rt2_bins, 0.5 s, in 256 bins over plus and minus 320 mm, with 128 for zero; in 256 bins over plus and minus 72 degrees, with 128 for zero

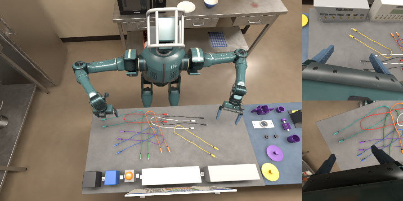R 382 -369 227, 0 0 -100, 0 100 0, 110. L 413 410 185, 63 -20 -75, -29 -96 1, 110. Base. Camera 748 -69 1159, -45 -2 -89, 1 100 -2

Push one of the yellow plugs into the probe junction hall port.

0 129 127 127 128 132 111 93 128 128 128 128 128 128 93 128 128 128
